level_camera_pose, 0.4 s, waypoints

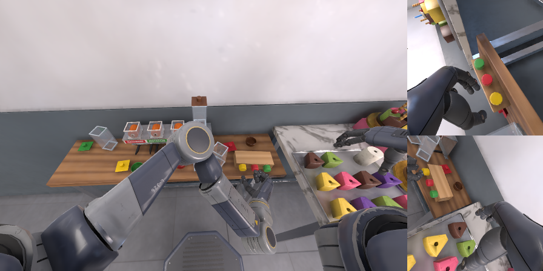R 471 365 231, 15 99 9, -53 0 85, 96, tips 15 -12 123, 21 106 124, 4 106 125, -13 107 122, -28 104 102. L 189 542 249, -29 37 88, -95 -3 -31, 40, tips 15 -19 124, 24 -74 125, 6 -75 125, -10 -40 67, -21 -39 59. Base. Camera 1418, 0 76 65, 100 0 0
R618591308515599509447500585096t500500500i500500500m500500500r500500500l500500500 L547636312471537588405497469040t500500500i500500500m500500500r500500500l500500500 B500500500

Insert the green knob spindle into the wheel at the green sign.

R618591308514599509447500585096 L568645311492515599403474496040
